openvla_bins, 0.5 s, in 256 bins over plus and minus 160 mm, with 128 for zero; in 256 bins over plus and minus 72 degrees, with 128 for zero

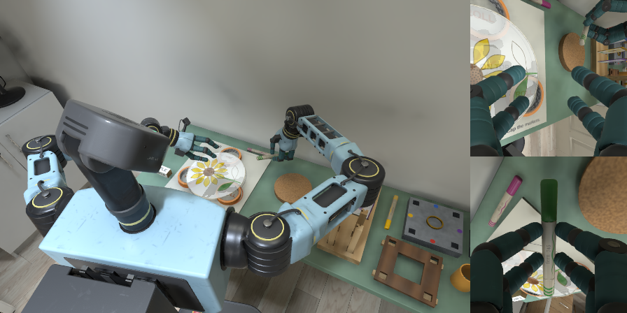R 160 -8 1086, -18 53 83, 26 84 -48, 10, tips 19 -13 131, 19 14 131, -19 13 131, -19 -13 131. L -91 -13 1048, 82 33 46, 54 -23 -81, 45, tips 18 30 131, 19 -31 131, -19 -29 131, -19 29 131. Base. Camera 923, -10 -68 -73

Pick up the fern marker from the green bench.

65 106 131 153 92 96 0 128 128 128 128 128 128 128 128 128 128 128 128 131 128 129 128 126 128 102 128 128 128 128 128 128 128 128 128 128 128 128 128 128 128
